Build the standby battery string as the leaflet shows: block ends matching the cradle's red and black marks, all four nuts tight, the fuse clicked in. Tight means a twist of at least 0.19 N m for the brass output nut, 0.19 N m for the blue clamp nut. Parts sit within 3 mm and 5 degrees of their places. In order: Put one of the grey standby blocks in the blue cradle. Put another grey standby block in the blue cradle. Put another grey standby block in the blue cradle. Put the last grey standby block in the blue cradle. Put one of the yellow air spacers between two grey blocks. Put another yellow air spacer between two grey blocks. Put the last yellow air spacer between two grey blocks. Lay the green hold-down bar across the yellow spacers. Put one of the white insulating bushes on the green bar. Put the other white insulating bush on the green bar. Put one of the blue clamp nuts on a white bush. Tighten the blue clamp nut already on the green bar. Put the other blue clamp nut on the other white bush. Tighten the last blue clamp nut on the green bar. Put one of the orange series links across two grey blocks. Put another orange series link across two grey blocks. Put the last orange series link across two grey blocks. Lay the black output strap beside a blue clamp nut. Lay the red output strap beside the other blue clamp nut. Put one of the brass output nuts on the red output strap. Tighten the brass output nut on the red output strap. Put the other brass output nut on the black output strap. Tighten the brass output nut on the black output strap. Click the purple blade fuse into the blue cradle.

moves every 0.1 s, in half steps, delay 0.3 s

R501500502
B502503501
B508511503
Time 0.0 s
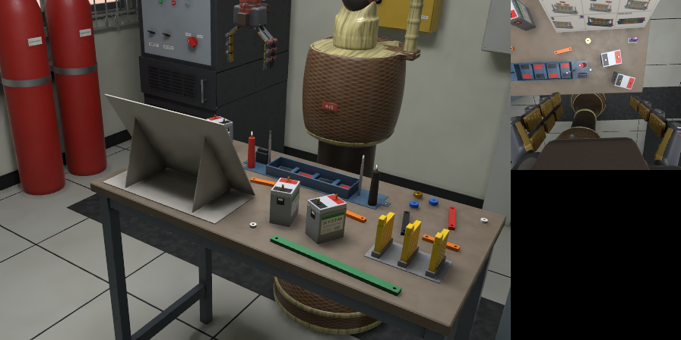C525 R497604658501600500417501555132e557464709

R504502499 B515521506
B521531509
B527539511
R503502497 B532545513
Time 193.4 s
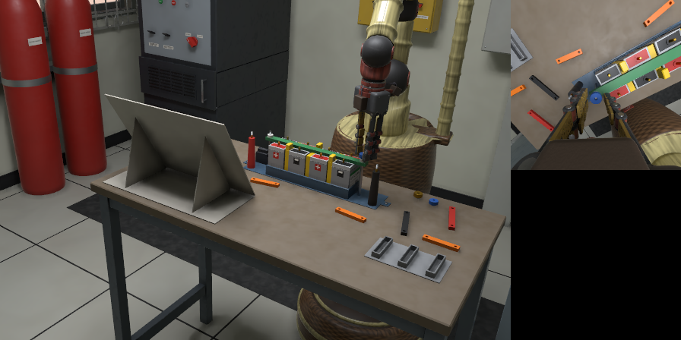C525 R580646590500600500433500575034e613513672

R502498501502384499500
R502498501502382499500
R502500501501382502500
R504500501501384502500
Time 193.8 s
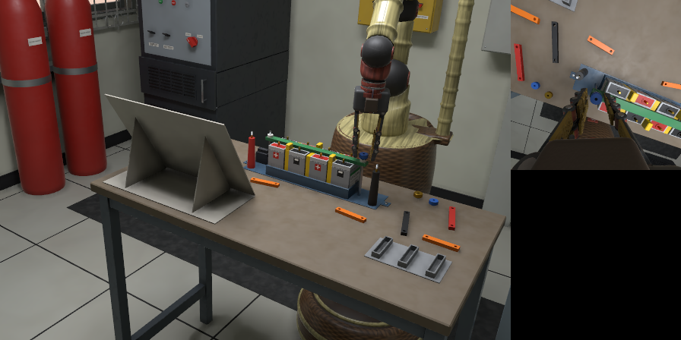C525 R580646590500600500400500496034e613513672

R505500503500384500500
R502500501502388499466
R502500501500408500500
R502500501500432500500
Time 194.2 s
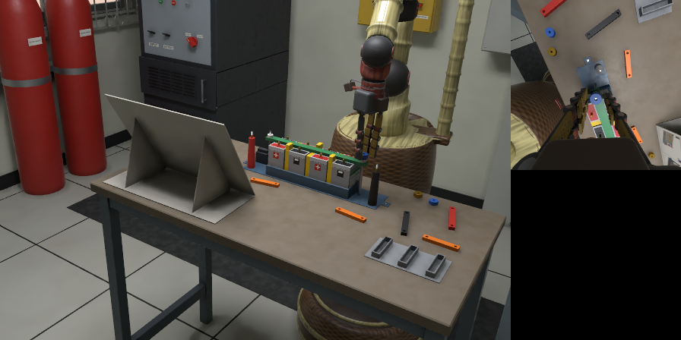C525 R580645590500600500440500420034e613512673

R503500503500464500500
hold
hold
R503498503501500502500
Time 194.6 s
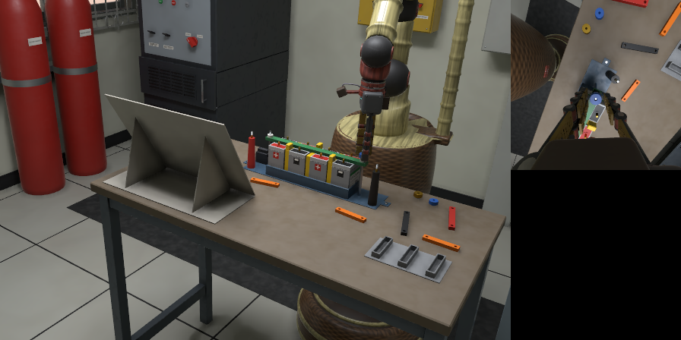C525 R580646590500600500498500400028e613512673

hold
hold
R503498503500522500500
R503498503500546500500
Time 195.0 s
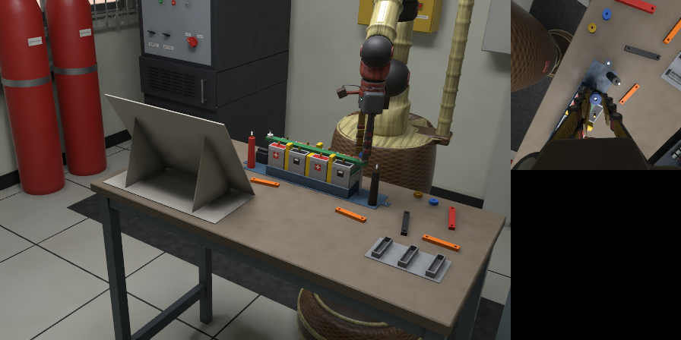C525 R580646590500600500500500400022e613512673

R503498503500572500500
R504498505500592500500
R504498505500602500500
R504498505500604500500
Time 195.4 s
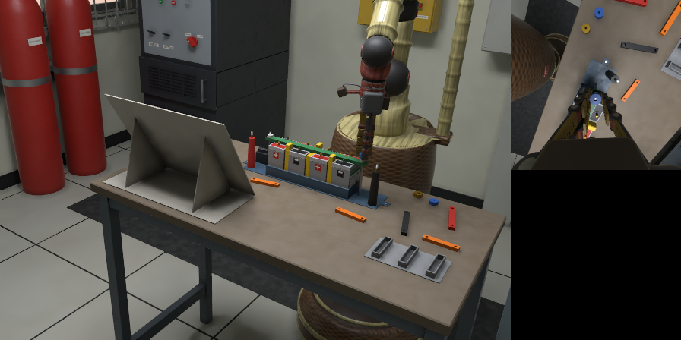C525 R580646590500600500477500403022e613512673

R504498505500602500500
R504498505498602501500
R504498505498604501500
R505498505498604501500
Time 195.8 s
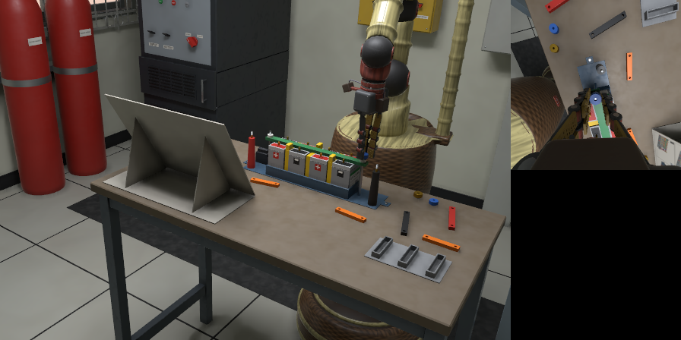C525 R579646590500600500417500444022e613513672

R505498505500602500500
R505498505500602500500
R505500503500604500500
R505500503500604500500
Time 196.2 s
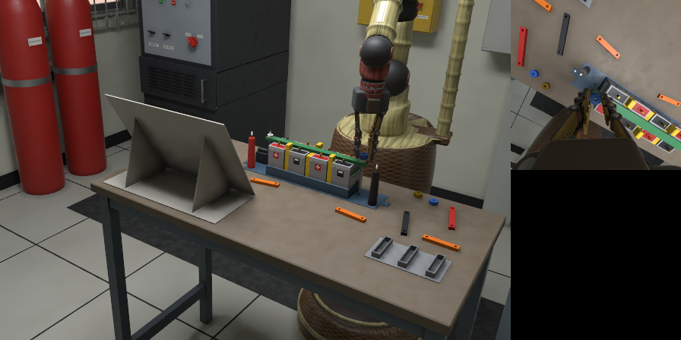C525 R579646590500600500401500517022e613512673

R505500503500602500500
R505500503500602500500
R505500503500604500500
R505500503498602501500
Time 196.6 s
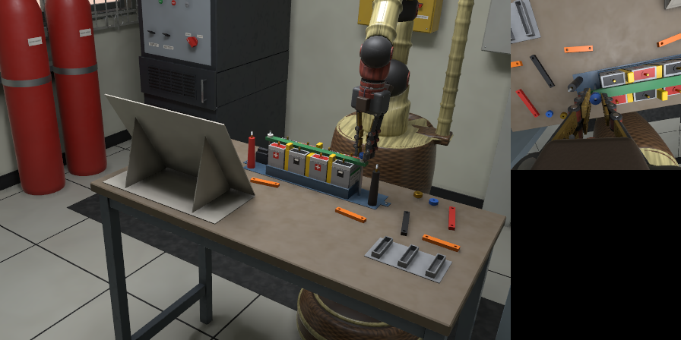C525 R579646590500600500440500580022e612513672

R505500503498590501500
R504500501498574501500
R504500501500556500500
R504500501500540500500
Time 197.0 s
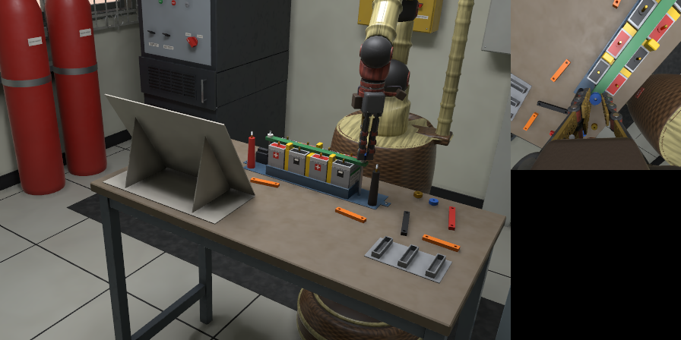C525 R579646590500600500510500600022e612513672

R504500501500522500500
R502500501500510500500
hold
hold
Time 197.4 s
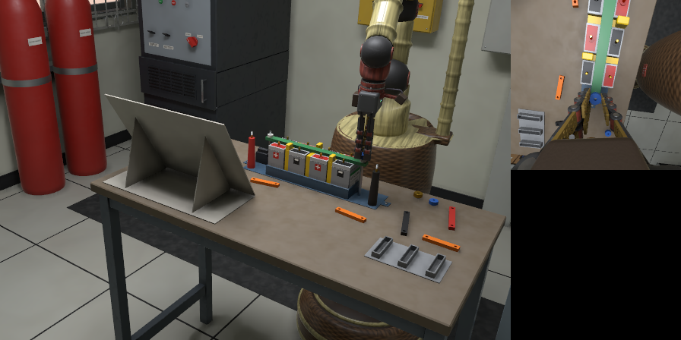C525 R580646590500600500544500590022e612513672

R502500501500502500513
hold
hold
hold
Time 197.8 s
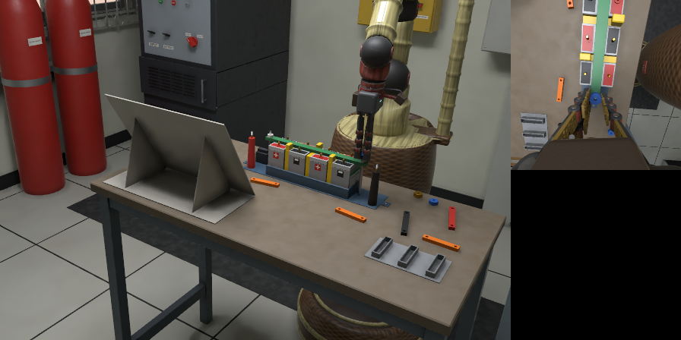C525 R580646590501600500545499589022e612513672

hold
hold
hold
hold
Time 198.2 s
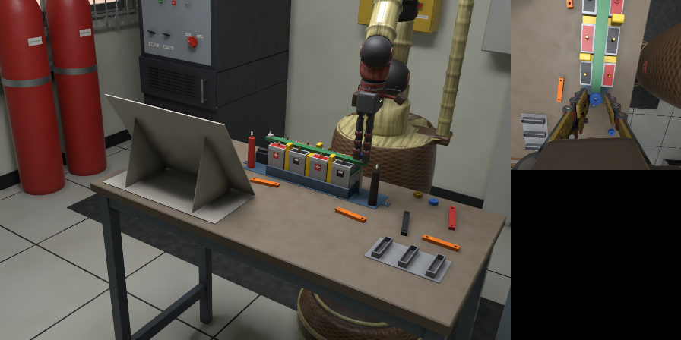C525 R579646590501600500546499589035e612513672

hold
R502484501
R507468502500500500510
R524450498
R548446493498498501500
R581472484499494502500
R608508477500490500500
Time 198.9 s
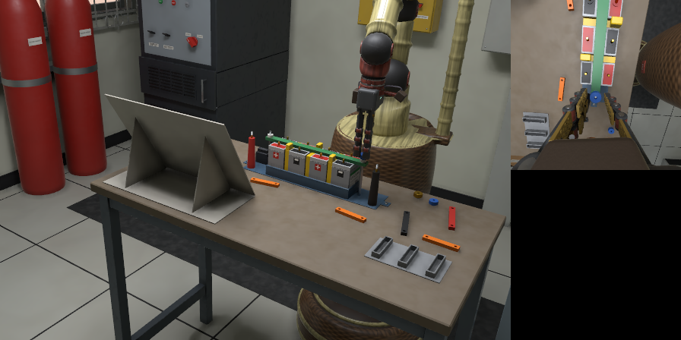C525 R580641590501600500546499589035e614511676

R620534476502488499500
R619544474499488498500
R616554477499488498500
R609564481499490498500
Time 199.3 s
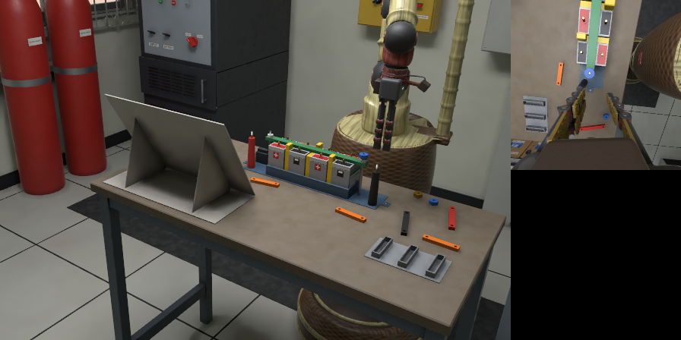C525 R599638586499600500541500591045e617511676

R597576482499492496500
R579586485
R549588491
R526578497
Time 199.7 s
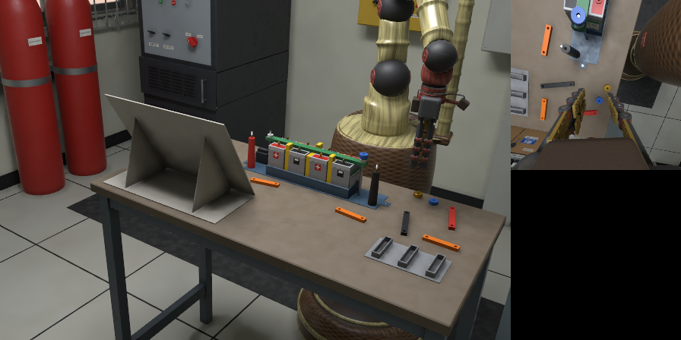C525 R622650581498600500534500594045e620515664

R511556501
R503534503
R501516502
hold
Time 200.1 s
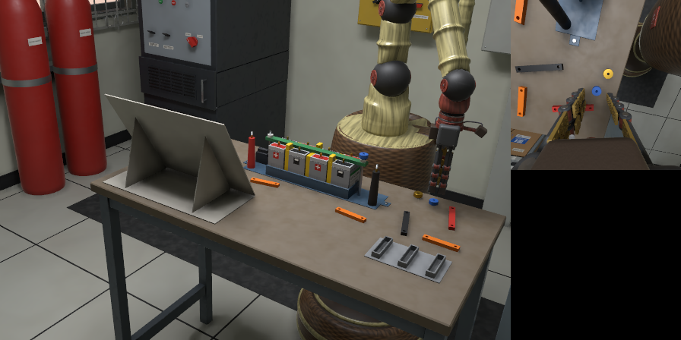C525 R632667579499600501533500595045e624520652

hold
hold
hold
R501502504
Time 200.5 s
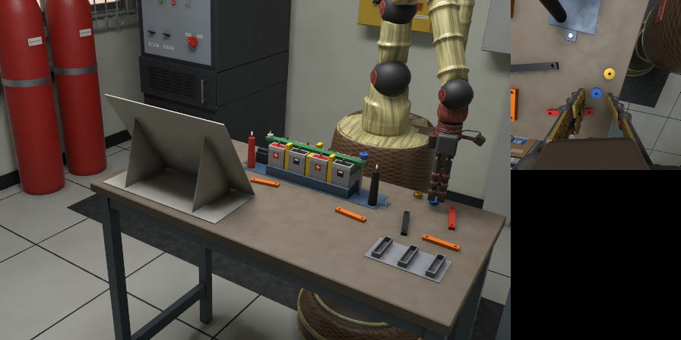C525 R632670579500600500533500595045e624521651

R498504507
R496508507
R499510504
R501510502
R502510501
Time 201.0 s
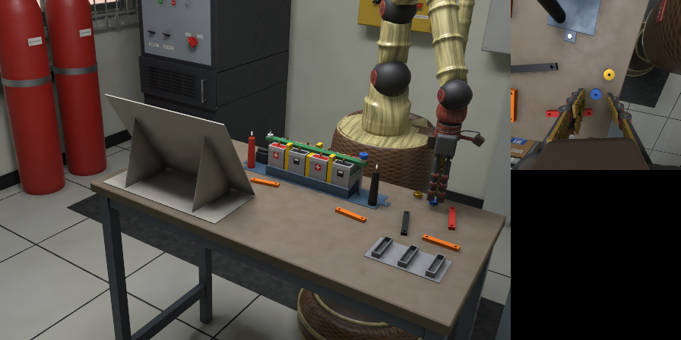C525 R631671579500600500533500595045e624521651

R502512501
R502512501
R501512502
R501510502
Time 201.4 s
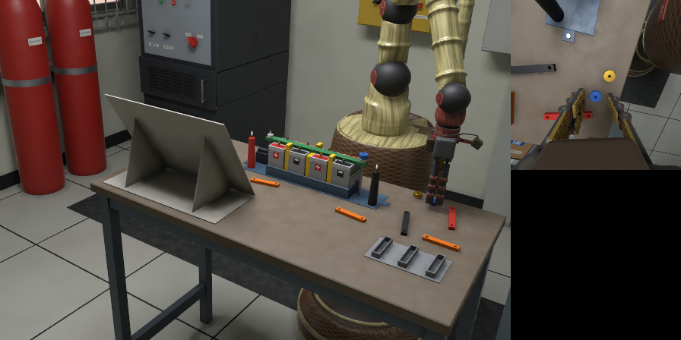C525 R631673579500600500533500594045e624522649

R501510502
R501508504
R501508504
R502506501
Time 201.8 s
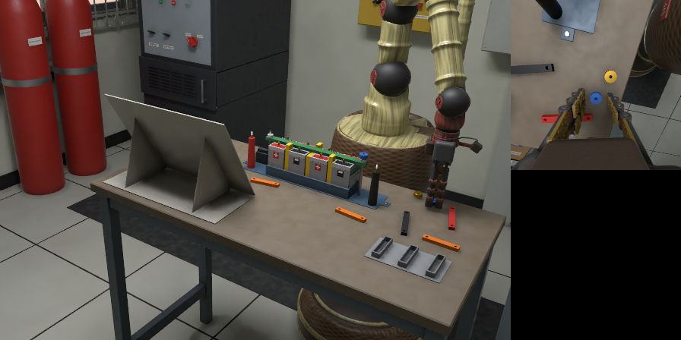C525 R631676579500600500533500594045e624523647

R502506501
R501500502
hold
hold
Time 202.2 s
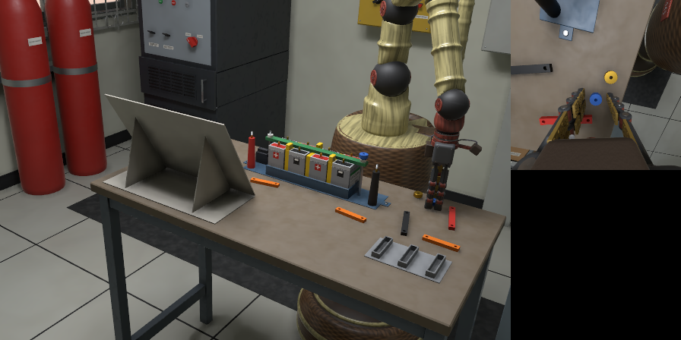C525 R631677579500600500533500595045e624523646

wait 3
R503496503500500500465
R503492503
R502494501
hold
hold
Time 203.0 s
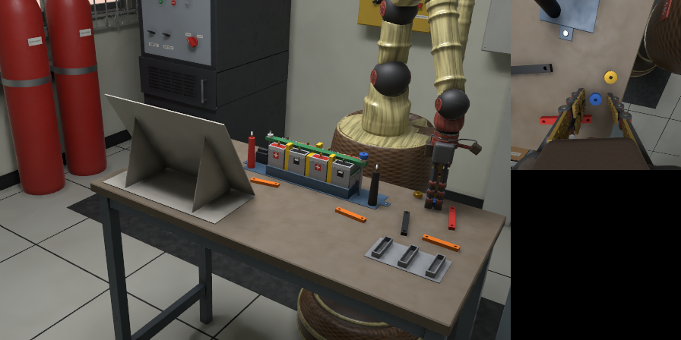C525 R631676579500600500533500594044e624523647

hold
hold
hold
hold
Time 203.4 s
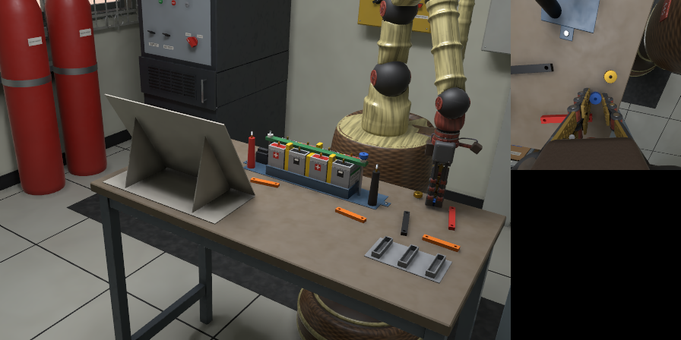C525 R631676579500600500533500594023e624523647

R501486502
R499466504500498500500
R492438508500496500500
R482414511501492502500
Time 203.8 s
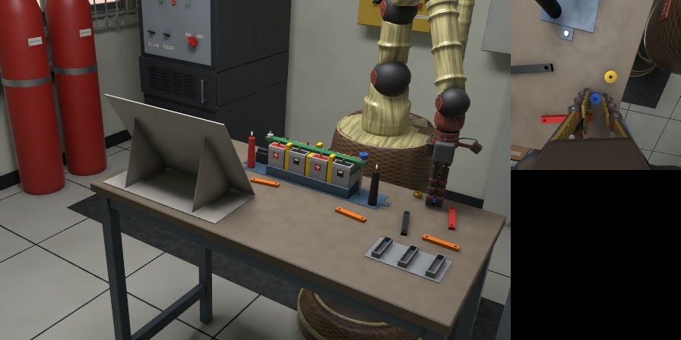C525 R631675579500600500533500594022e624522648

R462400521501478502500
R442402530501464502500
R422414540502446501500
R409430545503428503500
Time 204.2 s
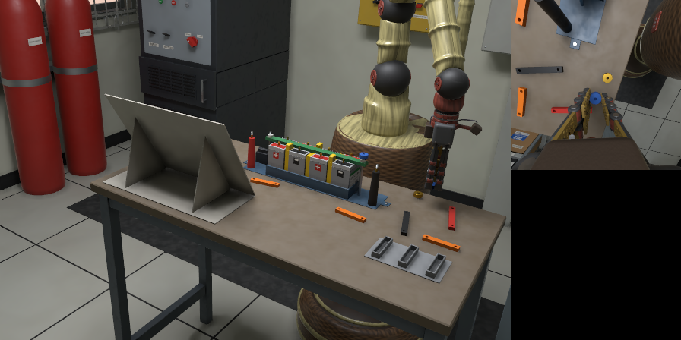C525 R626658581500600499524501597022e621516662

R405448547503414503500
R407460546503408503500
R413472544503406503500
R418480541503404503500
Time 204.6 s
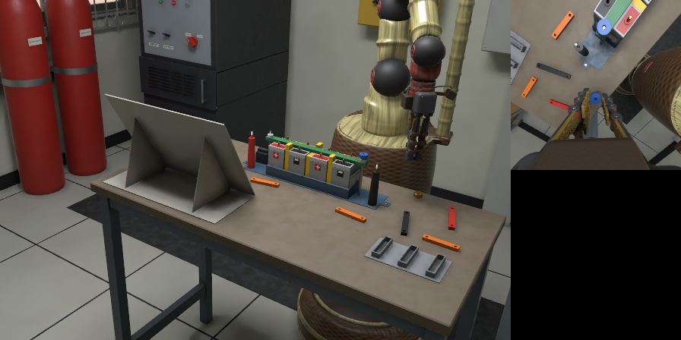C525 R608642590501600499474502597022e618511680

R422484540501404504500
R426488539501404504500
R428490538502404506500
R427490536504404505500
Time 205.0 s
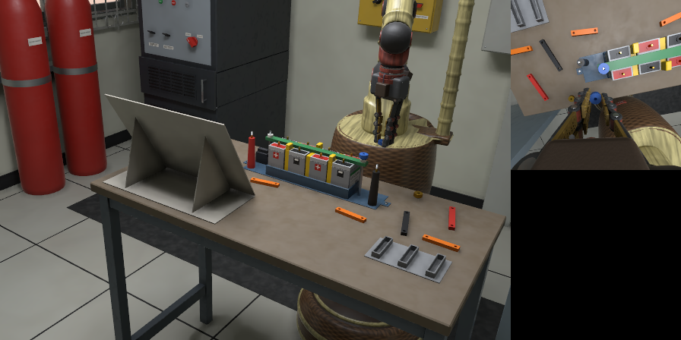C525 R589637599502600499417502556022e618511688

R427490536503404503500
R425492537502404501500
R425492537502404501500
R423492537501404504500
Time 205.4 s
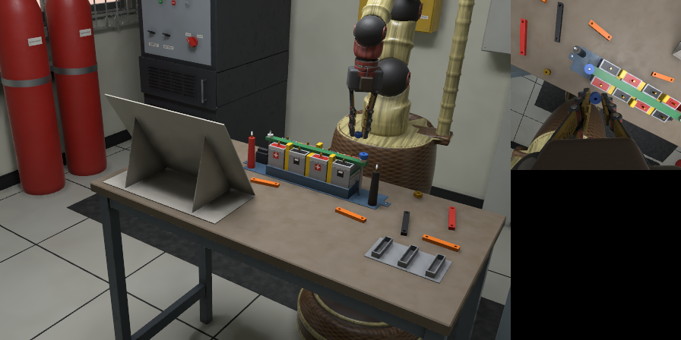C525 R573635606501600499401501488022e619510689

R422490540501404504500
R418490541503404503500
R412490543503404503500
R405490547502406501500
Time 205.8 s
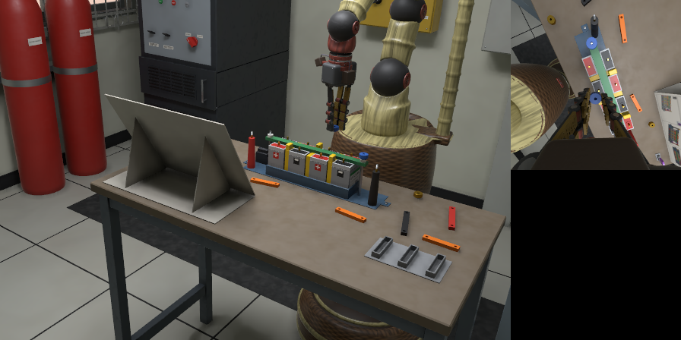C525 R556633614501600499433500426022e618510688

R398488551502410501500
R392490552501422504500
R396500553501440504500
R413520544502468501500
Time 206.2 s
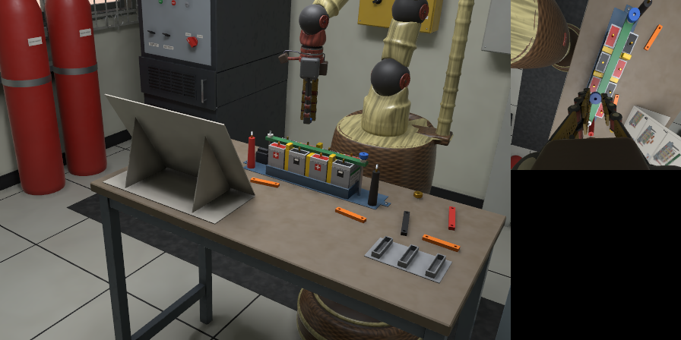C525 R535631624501600499497499400022e612510683

R436536532
R466540520503498503500
R490536509501498504500
R501526504
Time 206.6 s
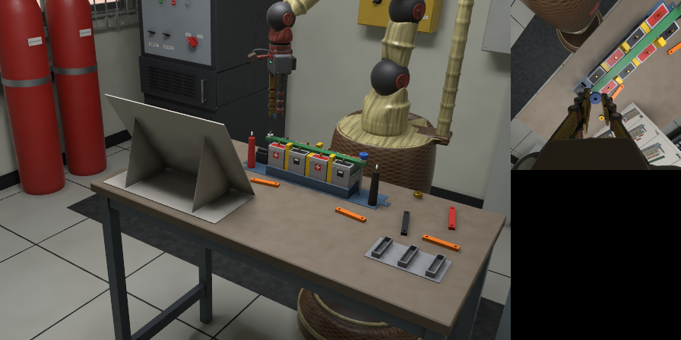C525 R516634633501600499524499403022e600512678

R503518503
R502512501
R501508502
R502504501
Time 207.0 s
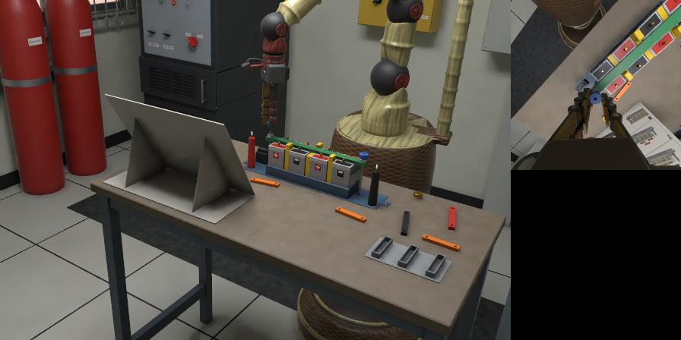C525 R515640634500600500525500403022e597513677

hold
hold
hold
hold
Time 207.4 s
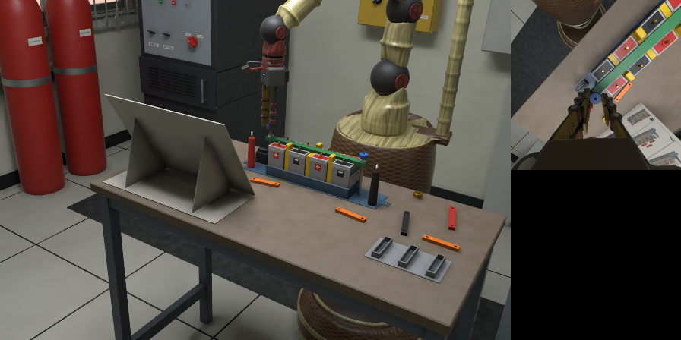C525 R514641634500600500525500403022e596513677

hold
R502502501
R502506501
R502506501
R503506503
R505506503
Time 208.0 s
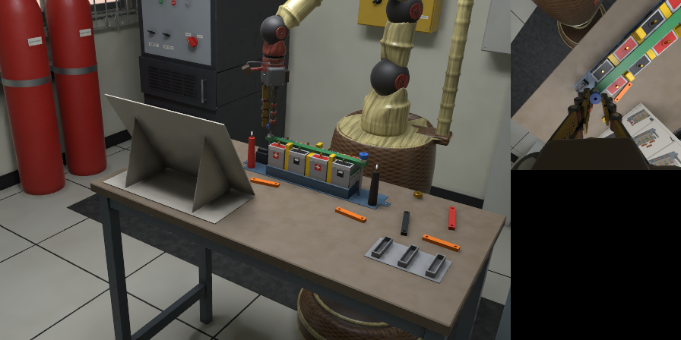C525 R514642634500600500525500403022e596513676

R504506501
R502506501
R501506502
R502506501
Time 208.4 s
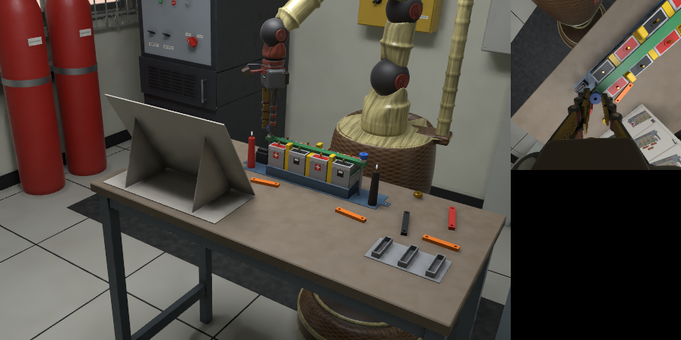C525 R515644634500600500525500403022e596514676

R502504501
R502506501
hold
hold
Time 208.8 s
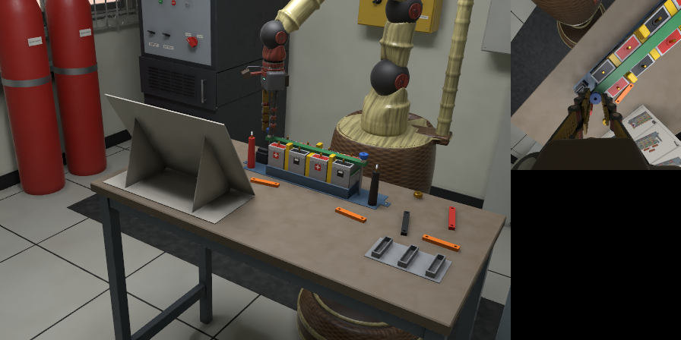C525 R515645634500600500525500403022e595514676

hold
hold
R502504501
hold
hold
R504500501
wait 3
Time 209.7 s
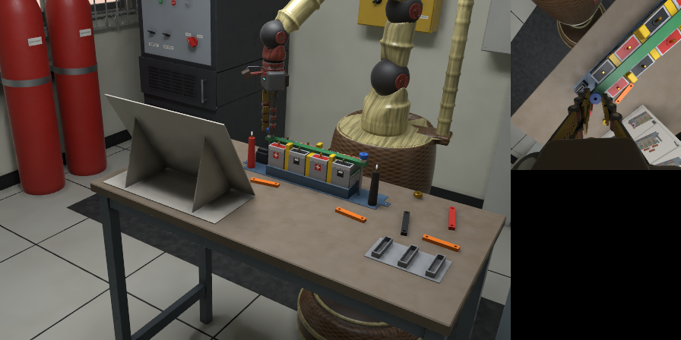C525 R515645634500600500525500403022e595514676

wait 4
R502502501498524501500
R502504501498550501500
R502504501498578501500
R502504501498600501500
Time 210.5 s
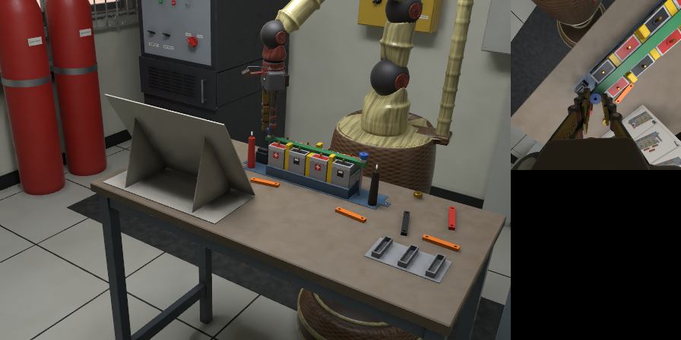C525 R515645634500600500523500403022e595514676

R502504501498610501500
R502504501498612501500
R503502503499612502500
R503502503499612502500
